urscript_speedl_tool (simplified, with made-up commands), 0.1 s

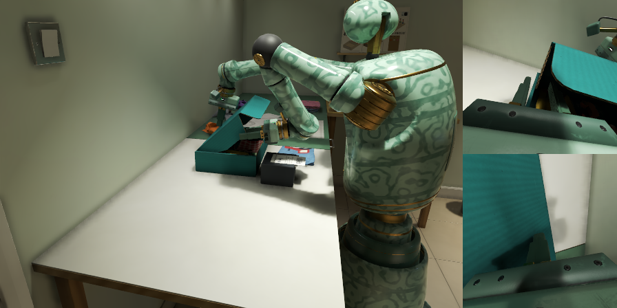R -49 346 1228, -20 98 8, -95 -22 21, 0. L 41 332 1033, -98 17 13, 13 -4 99, 36. Base. Camera 1266, 0 37 93, 100 0 0

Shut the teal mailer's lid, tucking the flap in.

right: speedl(in_tool([0.000, 0.000, 0.000, 0.00, 0.00, 0.00]), a=5)
right: rq_move(255)
left: speedl(in_tool([-0.001, -0.003, -0.080, 0.38, -0.40, -0.10]), a=5)
left: rq_move(171)
set_base([0.000, 0.000, 0.00])
